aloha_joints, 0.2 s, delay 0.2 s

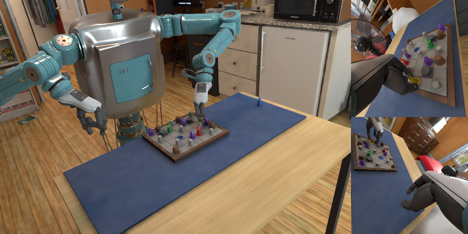R joints 64 69 -38 112 86 -73 -3, 512 -311 947, 0 0 -100, 79 62 0, 12, tips 15 28 124, 15 67 126, 7 43 74. L joints 104 42 -110 115 56 -42 45, 502 94 823, 0 0 -100, -72 70 0, 12, tips 15 -27 124, 15 -65 126, 7 -44 68. Torso joints 212. Base. Camera 1234 -482 1341, -74 47 -48, 58 81 -11
[1.813, 0.739, -1.921, 2.014, 0.983, -0.738, 0.779, 0.13, 0.015, -0.027, 0.124, 0.015, -0.065, 0.126, 0.007, -0.044, 0.068, 1.124, 1.210, -0.657, 1.950, 1.492, -1.266, -0.048, 0.13, 0.015, 0.028, 0.124, 0.015, 0.067, 0.126, 0.007, 0.043, 0.074, 0.212, 0.000, 0.000, 0.000]

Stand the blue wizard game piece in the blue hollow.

[1.834, 0.747, -1.915, 2.026, 1.011, -0.748, 0.767, 0.13, 0.015, -0.027, 0.124, 0.015, -0.066, 0.126, 0.007, -0.044, 0.070, 1.124, 1.211, -0.656, 1.951, 1.492, -1.266, -0.048, 0.13, 0.015, 0.028, 0.124, 0.015, 0.067, 0.125, 0.007, 0.043, 0.074, 0.212, 0.000, 0.000, 0.000]
